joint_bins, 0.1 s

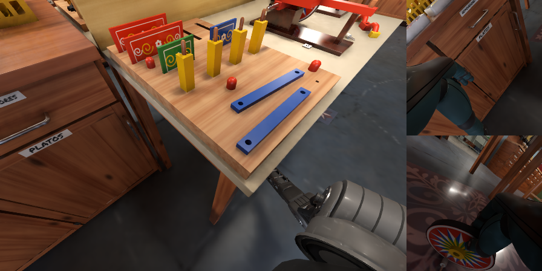R joints -13 19 26 58 23 -3 6, 341 -638 130, 24 -17 -96, 73 -62 29, 6, tips 15 33 125, 21 54 126, 5 54 125, -12 53 122. L joints 39 77 5 113 97 -98 2, 420 401 821, 0 0 -100, -88 47 0, 96, tips 15 12 123, 21 -106 124, 4 -106 125, -13 -107 122. Torso joints 8. Base. Head -48 55. Camera 209 -53 1082, 39 -43 -81, -74 -67 0

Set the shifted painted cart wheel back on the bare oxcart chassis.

126 121 135 135 122 123 125 0 128 128 128 128 128 128 128 128 128 128 128 128 128 128 128 128 128 128 128 255 128 128 128 128 128 128 128 128 128 128 128 128 128 128 128 128 128 128
